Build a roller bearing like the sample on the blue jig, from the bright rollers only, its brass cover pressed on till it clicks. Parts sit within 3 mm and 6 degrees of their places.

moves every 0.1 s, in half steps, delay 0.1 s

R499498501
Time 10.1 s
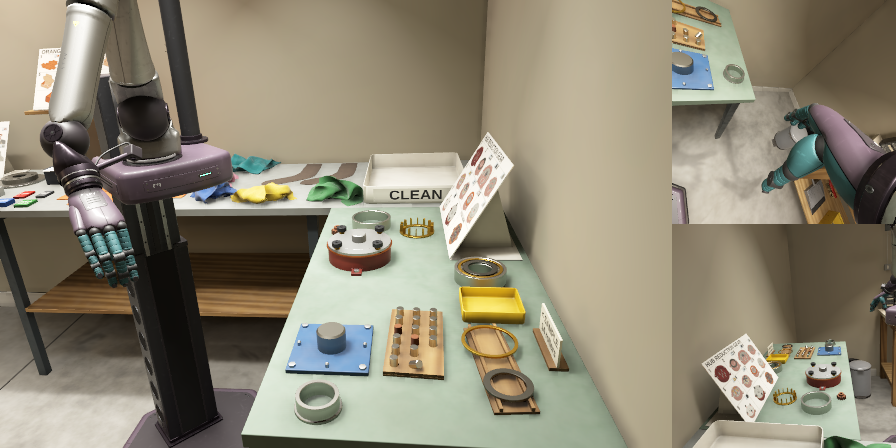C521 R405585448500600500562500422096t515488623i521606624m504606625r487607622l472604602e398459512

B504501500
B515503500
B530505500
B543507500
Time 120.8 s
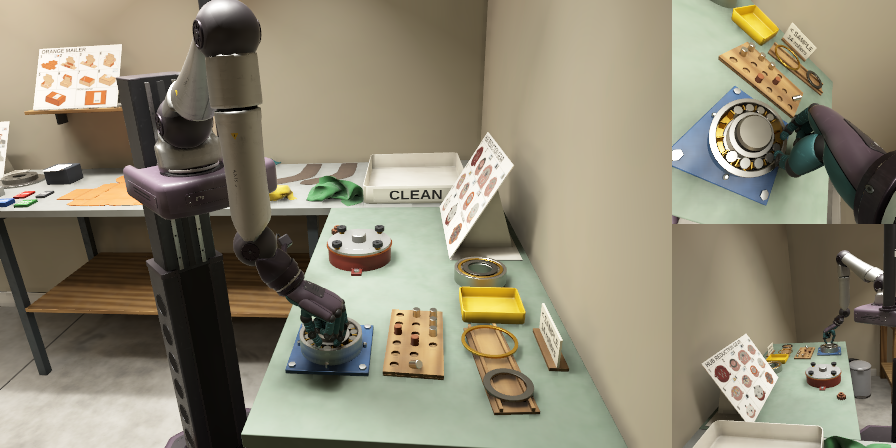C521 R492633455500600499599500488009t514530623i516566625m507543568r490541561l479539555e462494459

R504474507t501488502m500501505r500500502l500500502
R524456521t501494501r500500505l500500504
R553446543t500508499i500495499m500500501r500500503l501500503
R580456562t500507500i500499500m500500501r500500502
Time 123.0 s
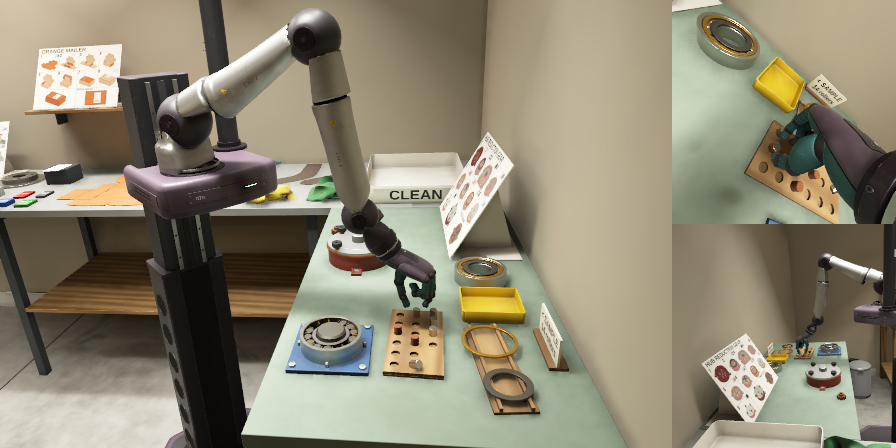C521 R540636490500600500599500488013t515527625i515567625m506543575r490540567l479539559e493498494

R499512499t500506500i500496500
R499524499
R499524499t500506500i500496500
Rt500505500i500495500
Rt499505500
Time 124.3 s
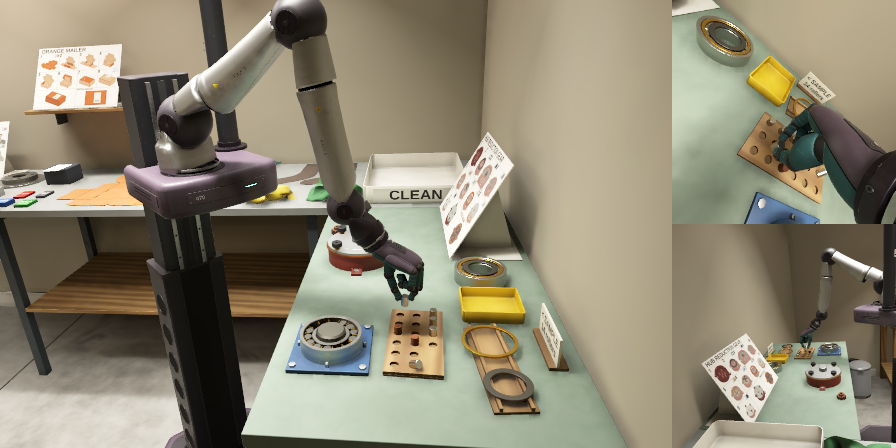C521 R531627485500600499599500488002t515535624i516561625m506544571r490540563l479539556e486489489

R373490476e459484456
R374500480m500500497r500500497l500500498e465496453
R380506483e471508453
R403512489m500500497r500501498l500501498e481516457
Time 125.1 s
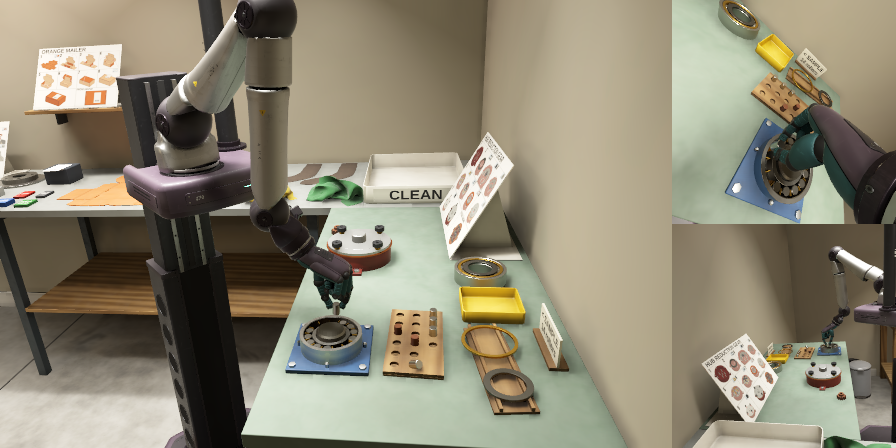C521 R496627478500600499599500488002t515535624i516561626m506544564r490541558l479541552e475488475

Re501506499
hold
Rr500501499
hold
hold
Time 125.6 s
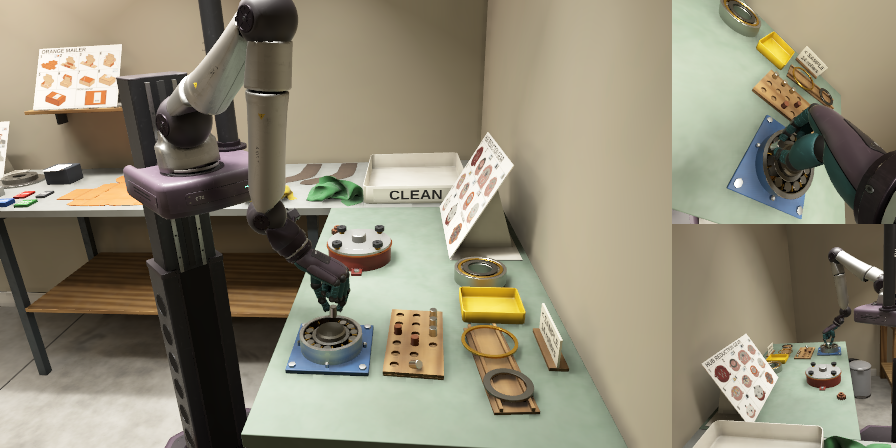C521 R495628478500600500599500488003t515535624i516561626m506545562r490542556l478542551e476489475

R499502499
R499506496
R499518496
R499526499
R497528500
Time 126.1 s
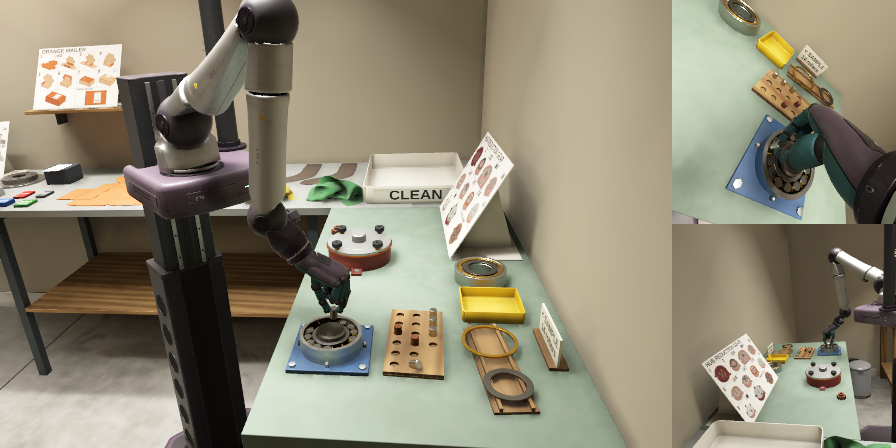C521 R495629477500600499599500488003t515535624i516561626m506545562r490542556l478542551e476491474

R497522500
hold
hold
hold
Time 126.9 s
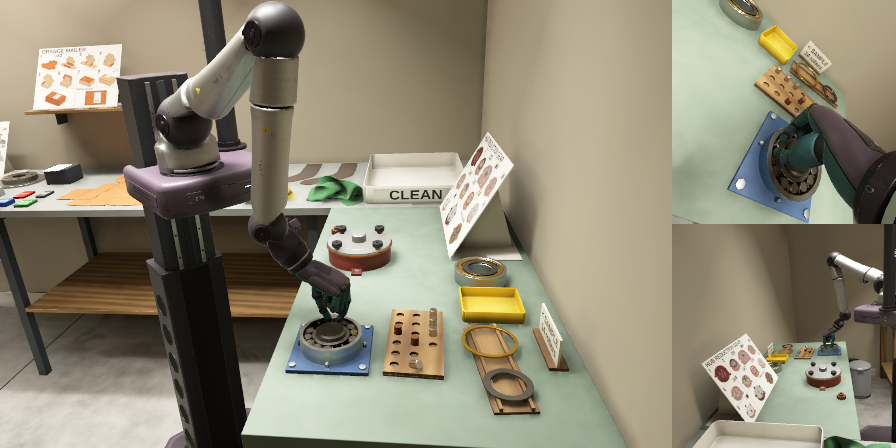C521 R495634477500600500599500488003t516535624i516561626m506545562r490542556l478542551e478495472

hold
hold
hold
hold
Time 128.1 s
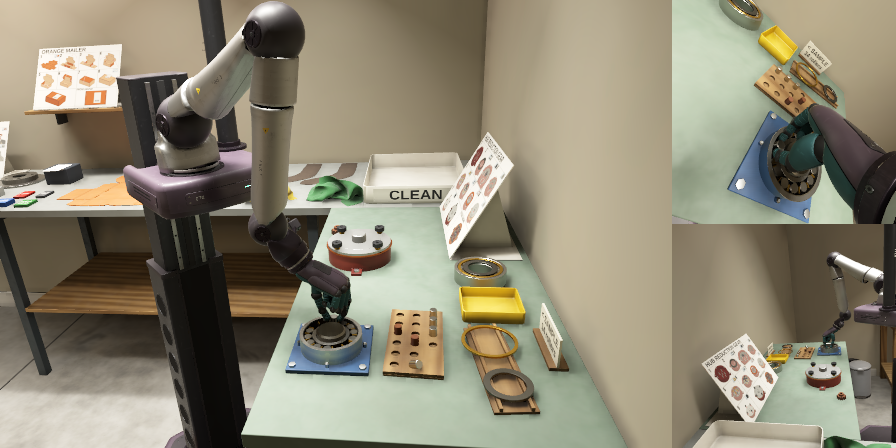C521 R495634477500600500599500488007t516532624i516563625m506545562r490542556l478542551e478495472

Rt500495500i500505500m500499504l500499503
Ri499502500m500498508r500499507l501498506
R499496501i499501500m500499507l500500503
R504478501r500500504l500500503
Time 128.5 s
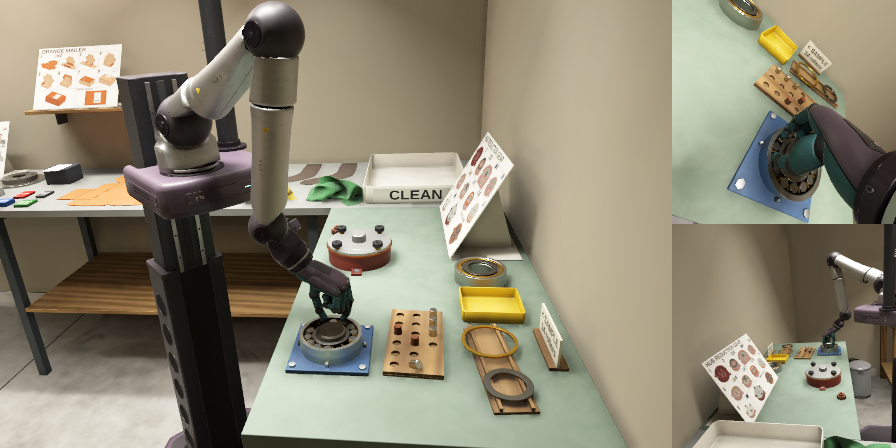C521 R495634477500600500599500488014t515527624i516568625m506543567r490541561l478540555e478495472

R518456499i500498500m500501503r500500502l500500502
R552446493r500500502
R588450490m500501502
R618470486l501500501
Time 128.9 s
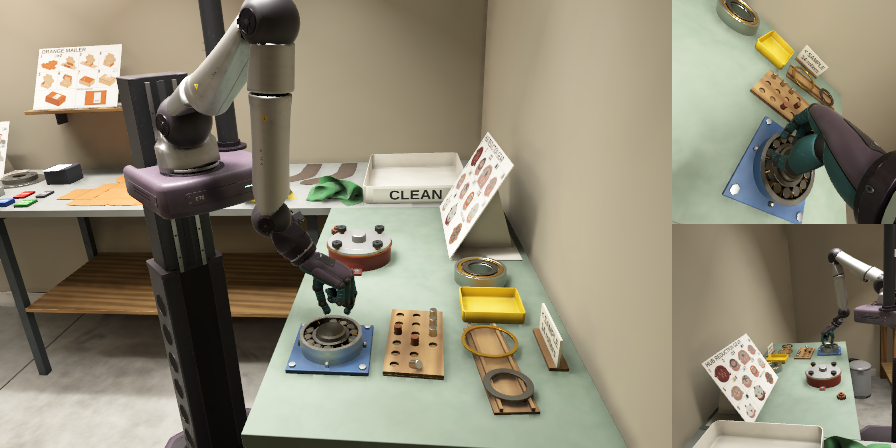C521 R498628477500600500599500488014t515527624i515568626m506543573r490540565l478540558e476489475

R627488484m500500501
R632508483l500499501
R629520483
R626532486
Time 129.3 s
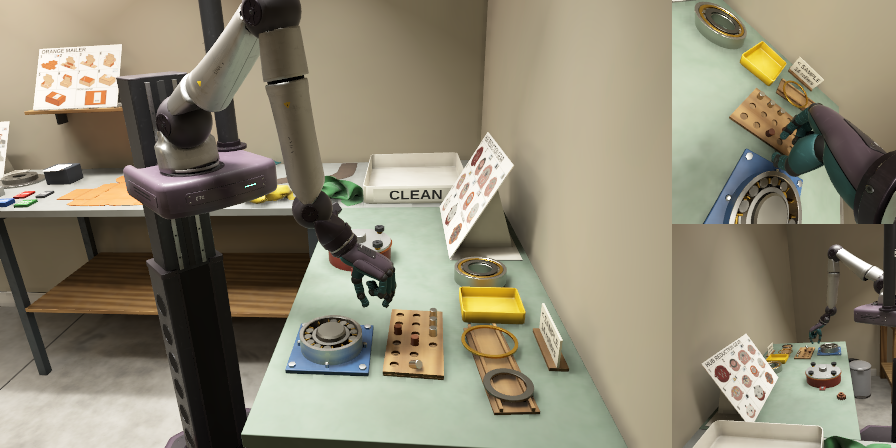C521 R520625475500600500599500488013t515527624i515567625m506544574r490540566l479539559e478487480

R615538486
R592538491
R564534491
R535526496
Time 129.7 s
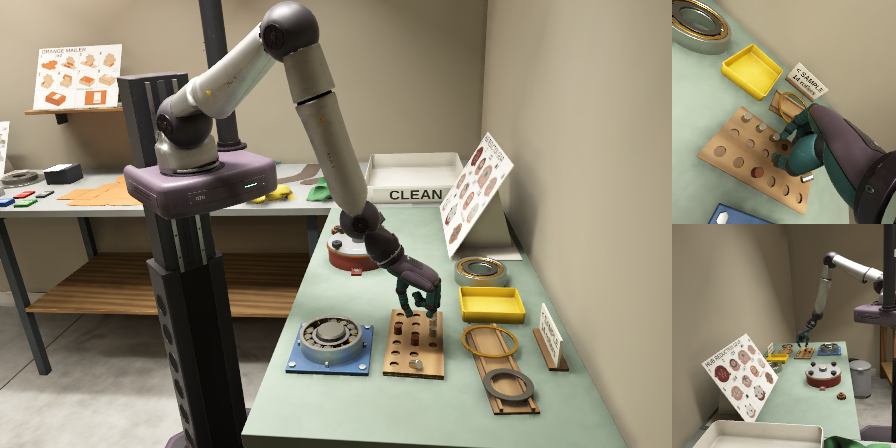C521 R541632472499600500599501488013t515527624i515567625m506543574r490540566l478539560e484497479

R514516497
R503508500
hold
hold
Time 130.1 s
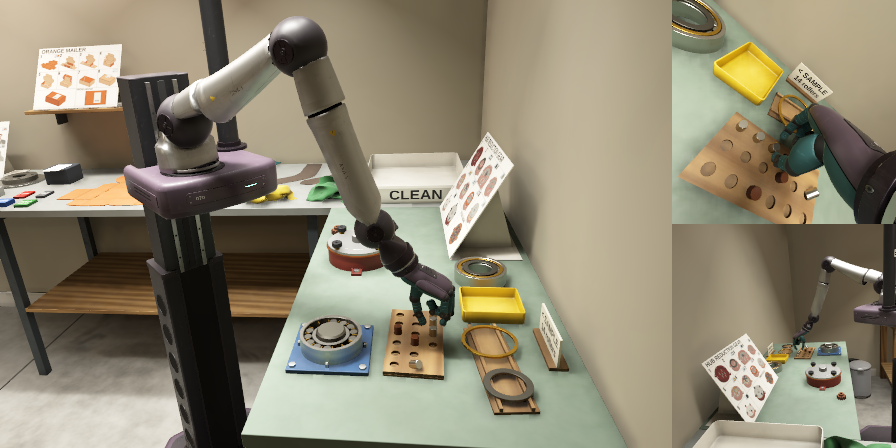C521 R546635472500600500599500488013t515527624i515567625m506543574r490540566l478539560e487501479

hold
R499514499t500505500i500495500
R499526499
R499524499t499505500i500495500
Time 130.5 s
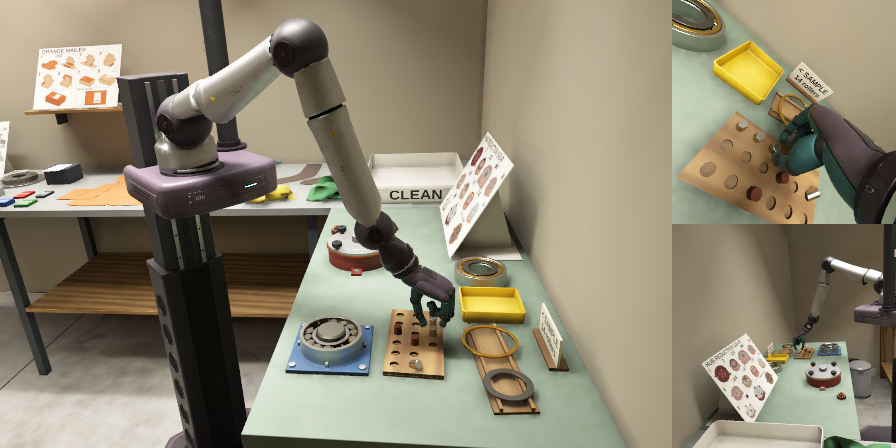C521 R546637472500600500599500488010t515529624i515565626m506543574r490540566l478539560e487502479

Rt500505500i501494500
Rt500504500i501494500
R496496501t500501499i500498499
R494478500t500505498i500494498m500500499r500500499l501500499
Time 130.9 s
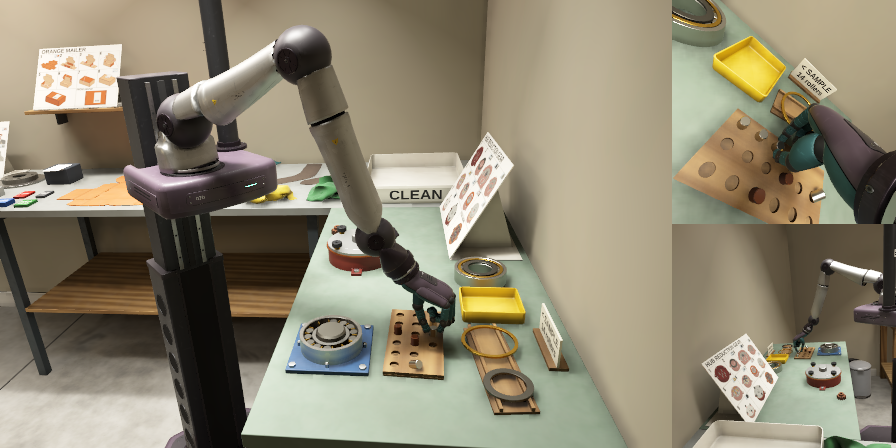C521 R546639471500600500599500488004t515532625i516560626m506543574r490540566l478539560e488505479

R486456497500498500500t501510497i501491497m500500497r500500497l501500497
R452442485501490499500t501512496i502489496e447450463
R414446475500478500500m500500497r500500497l501500497
R384456465500470500500t501512496i502489496m500500497r500500497l501501497
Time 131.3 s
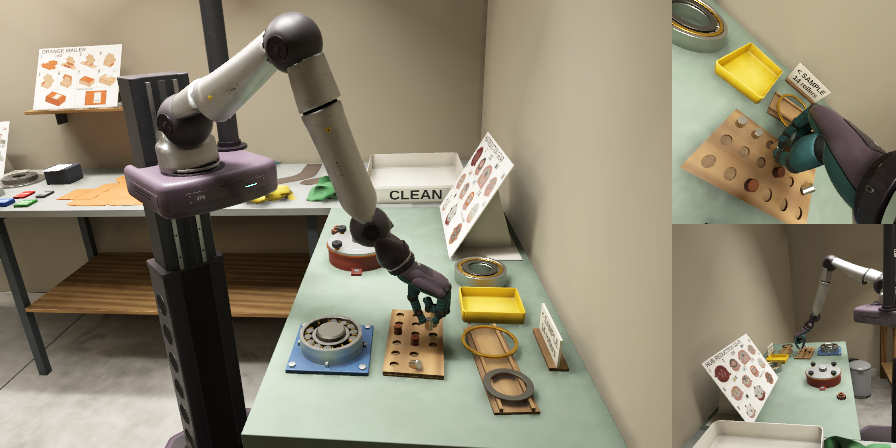C521 R542632470500600500600500491003t515533624i516559625m506544572r490540563l479539557e485500477

R375466461500468500500t501511497m500500497r500500497
R370474459501466499500m500500497r500500497l500500498
R369482460501466499500m500500497r500500497l500500498e358494412
R372488460500466500500e394488449
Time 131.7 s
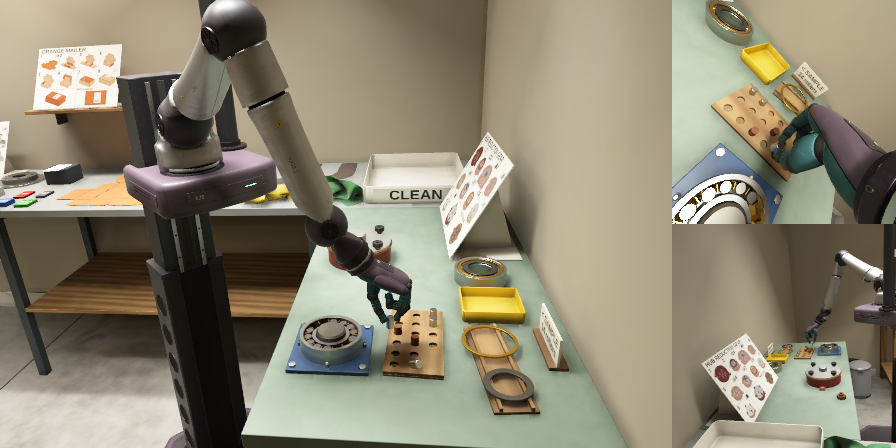C521 R521627463500600499599500511003t515533624i516559625m506544568r490540560l479539554e464493460

R377496466501468501500m500500497r500501498l500501498e438484480
R398504473501474501500
R424510482501480501500m500500497r499501498l500501499
R455512488501488501500
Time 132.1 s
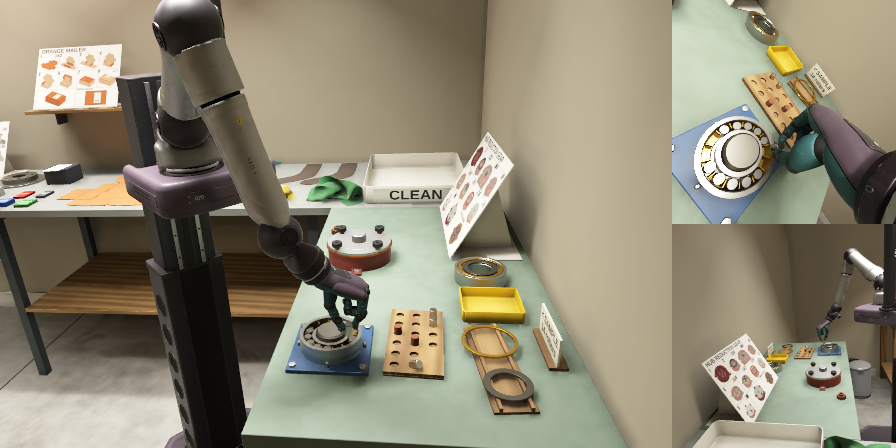C521 R501626457501600499596500528003t515533624i516559625m507544565r491541557l479540552e449491454

R477512494
Rm500501499r500502499l500501499
hold
R497500503
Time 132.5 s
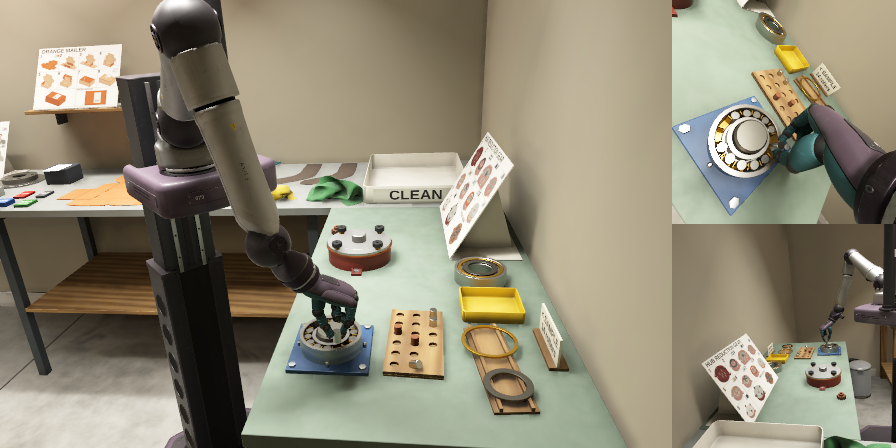C521 R497628455500600500595500532004t515533624i516559625m507545563r490543556l478542551e448492453

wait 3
R500502500
R500506497
R500516497
R499526499
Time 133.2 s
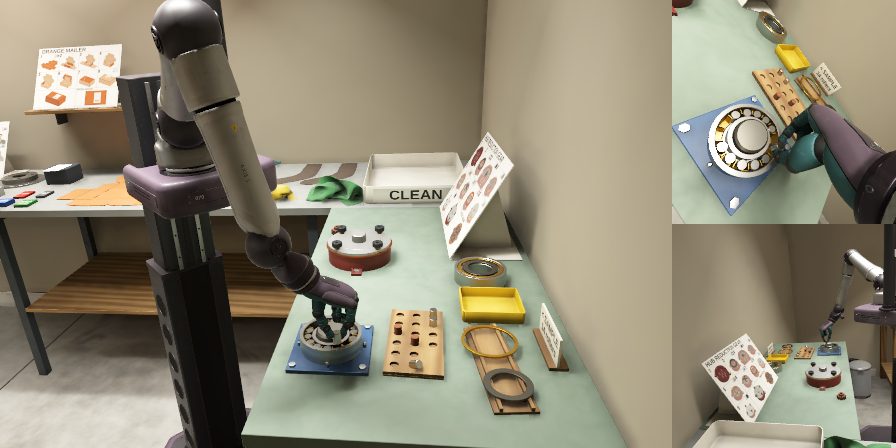C521 R497629455500600500595500532004t515533624i516559625m507545563r490543556l478542550e449493452

R499526501
R499520501
R499510501
R499504501
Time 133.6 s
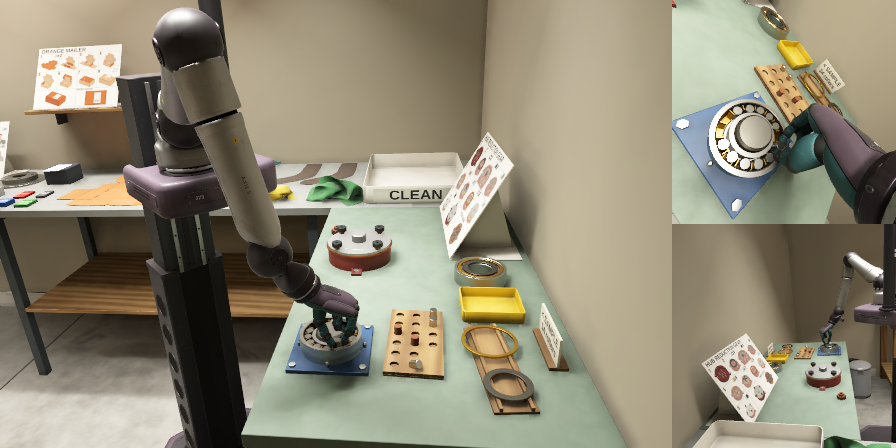C521 R497633455500600500595500532004t515534624i516559625m507545563r490543556l478542550e449497450

hold
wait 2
Rt501506499i501494499
Rt499500500i500499500
Rt500498500i500502500
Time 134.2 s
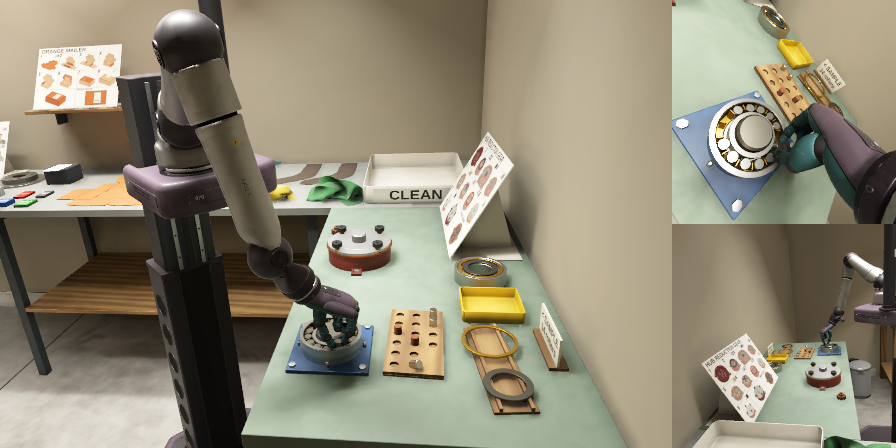C521 R497634455500600500595500532004t516533624i516560626m507545563r490543556l478542550e449497450

Rt500496500i500504500
Rt500494500i500506500m500500502r500499502l500499501
Rt499494500i499505500m500497504r500497503l501498505
Rt499494500m500500505r500498506l500499504
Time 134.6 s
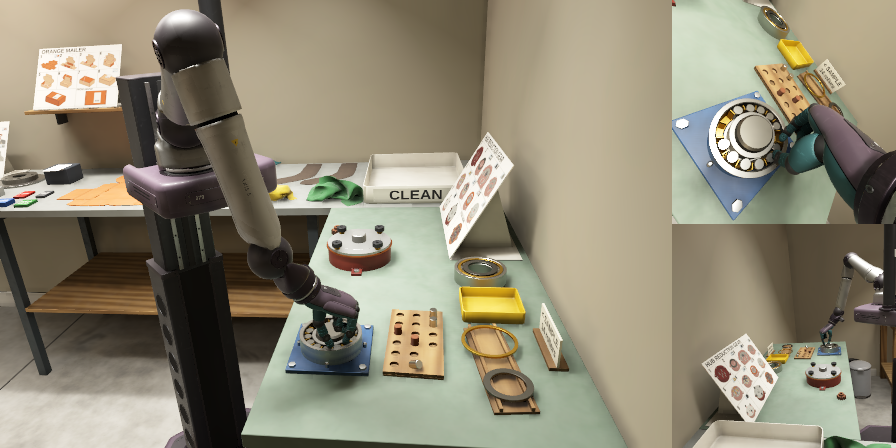C521 R497634455500600500595500532009t516530624i516564626m507545563r490543556l478541551e449497450

Rt498495500i499503500m500499504r500499504l501498504
R501490501l500499504
R506470503i499503500m499501504r500500502l501499504
R527454513499504499500t498497501m499501504r500500502
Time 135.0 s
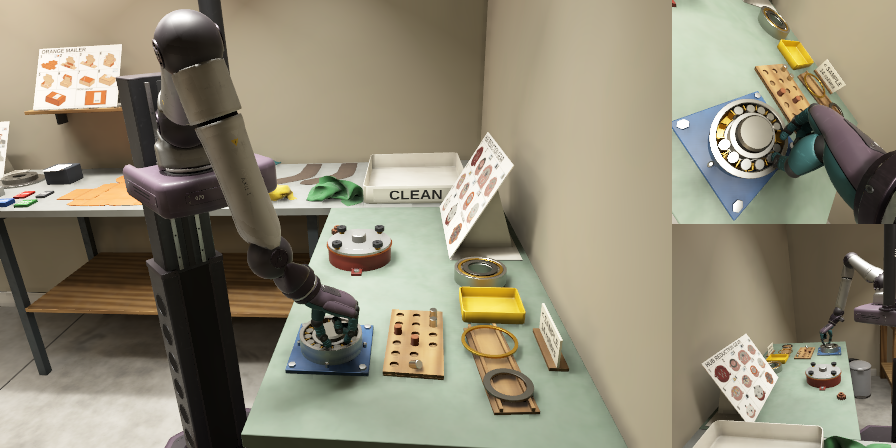C521 R497633455500600500595500532014t516526624i515566625m507543568r490540562l479539556e449497450

R556446529500510500500t499501501i499500500r500500502e512460530
R583456545500514500500t500503500i500499500m500500502r500500502
R600472553500518500500i500498500m500500502r500500502
R608490556500518500500r500500502
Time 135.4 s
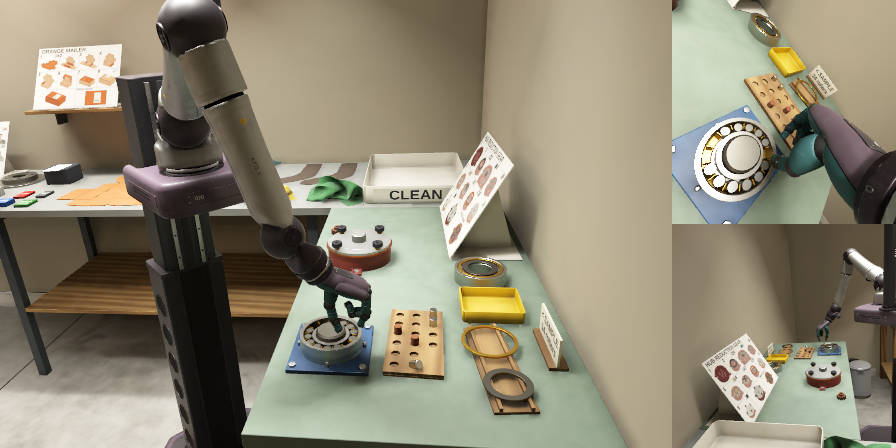C521 R505626459500600500596500527016t514525625i515568626m506544572r490540564l479539559e451491454

R608506556500518500500m500500502
R608516556500518500500
R608524556499518499500
R606530553499518499500
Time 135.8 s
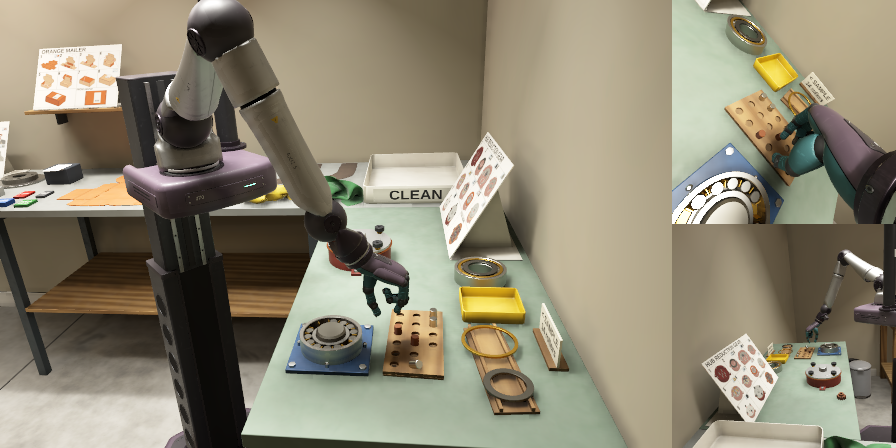C521 R524626469499600500599501516014t515527624i515567626m506544574r490540566l479539559e462493459

R598534549499518499500
R582534540499516499500
R558530530499512499500
R534524517
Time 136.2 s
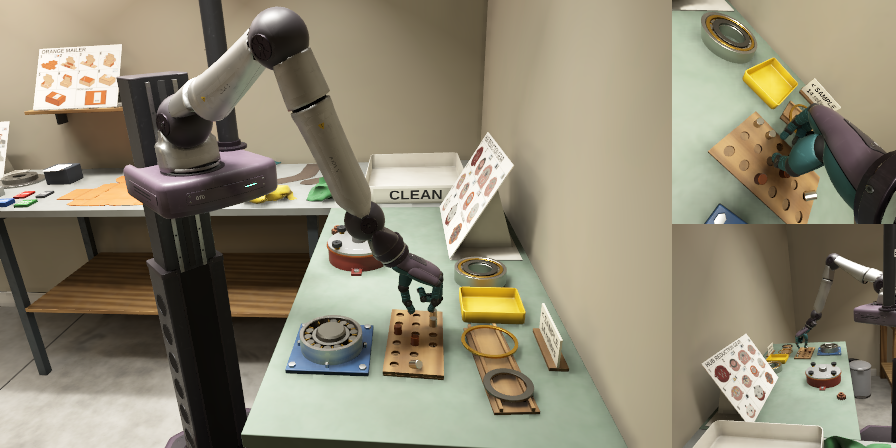C521 R542632478500600500600500506014t515527624i515567626m506544574r490540566l479539559e481498474

R517516509
R506510503
hold
hold
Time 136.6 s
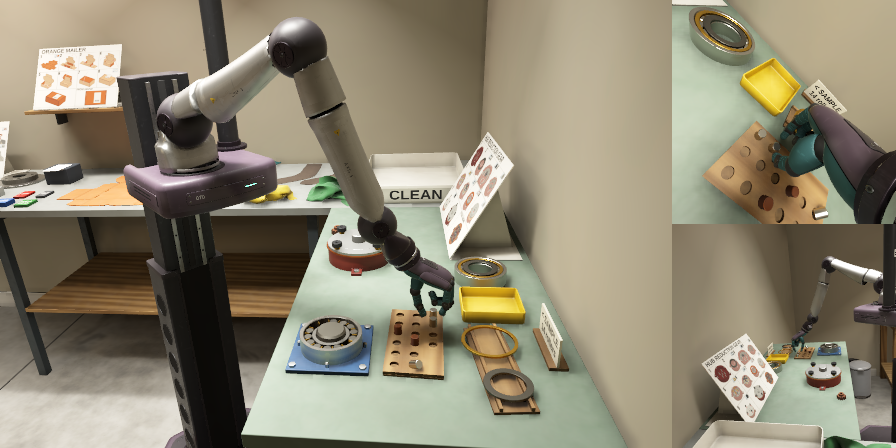C521 R547635480500600500600500503014t515527624i515567626m506544574r490540566l479539559e487502478

hold
R499514501t500504500i500494500
R499526501
R499526501t500504500i500494500
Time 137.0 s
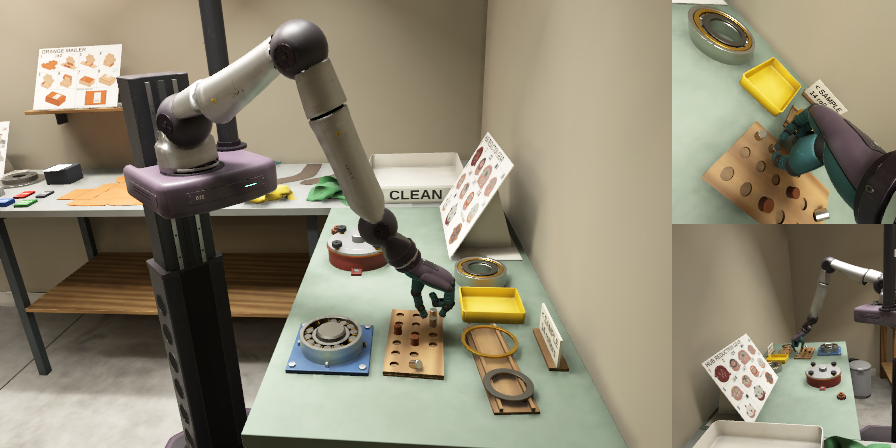C521 R547637480500600499600500503010t515529624i515564626m506544574r490540566l479539559e487502478

Rt500504500i501494500
Rt500504500i501494500
R497494500t501500500i500497500
R492478500t501504499i501494498m500500499
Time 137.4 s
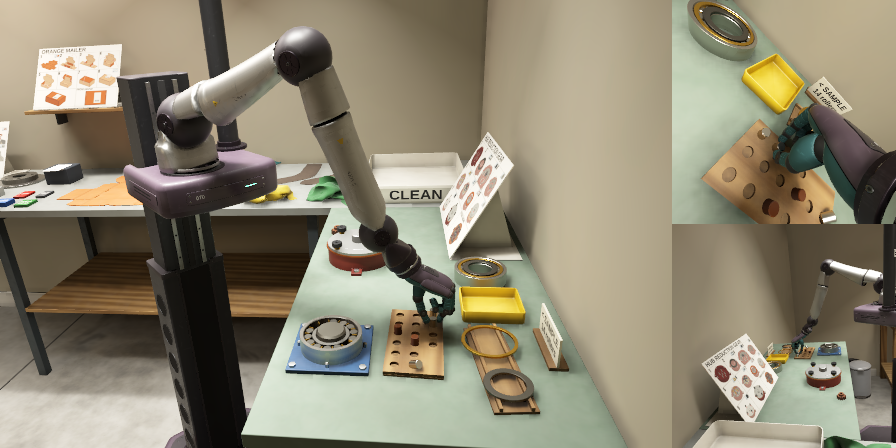C521 R548639480500600499600500503005t515531625i516559626m506544575r490540566l479539559e489505479

R482458498500498500500t501509497i502490496m500500497r500500497l500501498
R455438494500492500500t501513496i502489495l501500497
R424432491500484500500m500500497r500500497l501500497
R397442489500480500500i502489496m500500497r500500497l501500498e417442447
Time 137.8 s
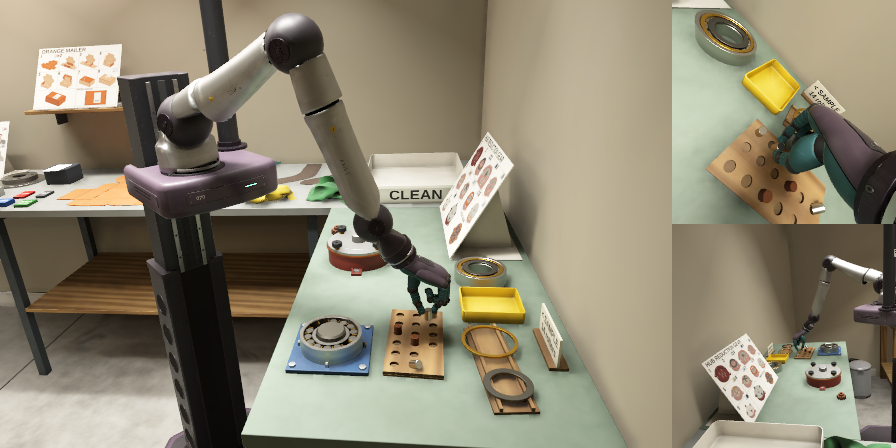C521 R543632480500600499600500506004t515532624i516558625m506544572r490540563l479539557e485500477

R381458490501478499500m500500497r500500497l500500498e417454447
R374476494503480500500m500500497r500500497l500500498e426466455
R371486497501482501500e431474461
R370494501501484501500m500500497r500501497l500501498
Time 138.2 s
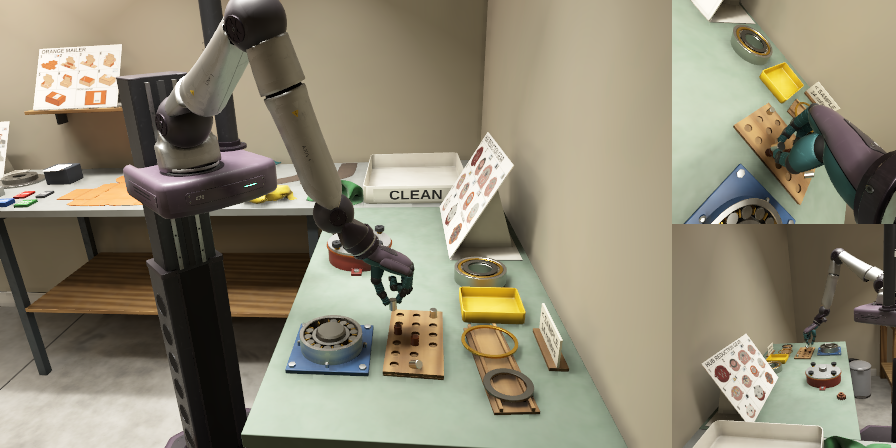C521 R523625478500600500598500518004t515533624i517558625m506544568r490540560l479539554e472490469

R370498501500484500500
R374504503500486500500m500500497l500501498
R381508502500488500500m500500497r499501498
R407512502501490501500
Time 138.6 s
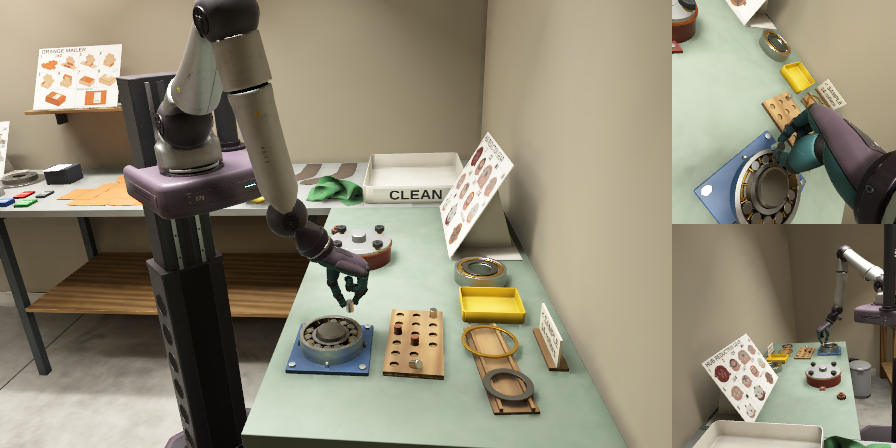C521 R501625478501600499596500527004t515533624i517558625m506544565r490541557l479540552e462487464

R432514502
R462512501501496501500m500501499r500502499l500501499
R479510501500498500500
hold
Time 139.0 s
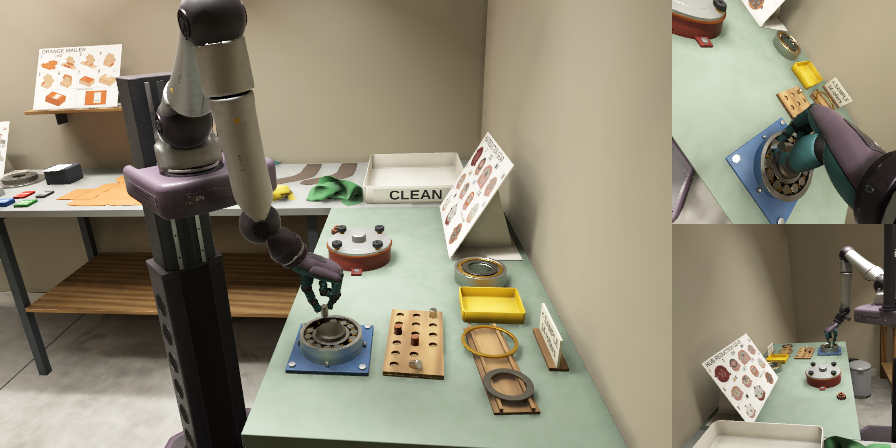C521 R490627478500600500595500531004t515533624i517558625m506545563r490543556l478541551e457488460

hold
R499500501
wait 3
R500502500
R500506500
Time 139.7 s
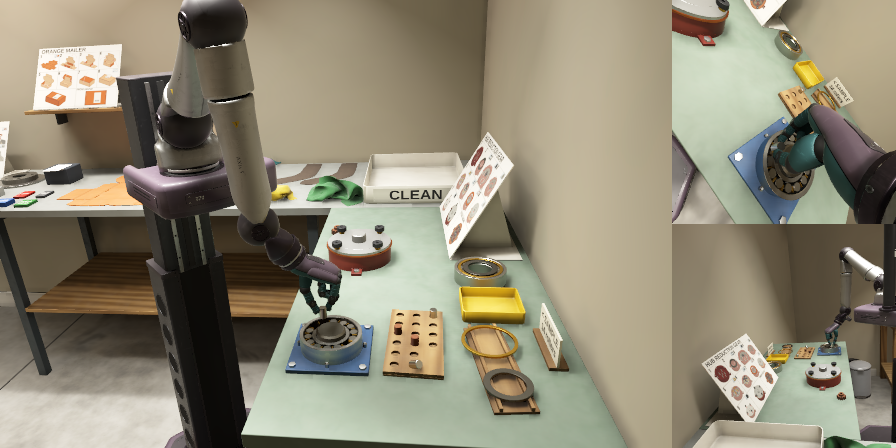C521 R490628478500600500595500531004t515533624i517558625m506545563r490543556l478541551e457489459

R500516500
R499526499t503512497
R497528500
R497522500
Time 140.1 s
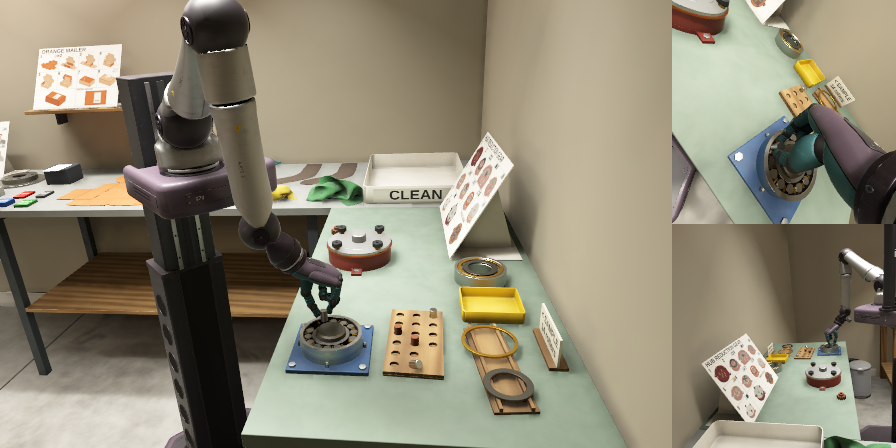C521 R490631477500600500595500531004t515533624i517558625m506545563r490543556l478541551e458492458

hold
R499504501
hold
hold
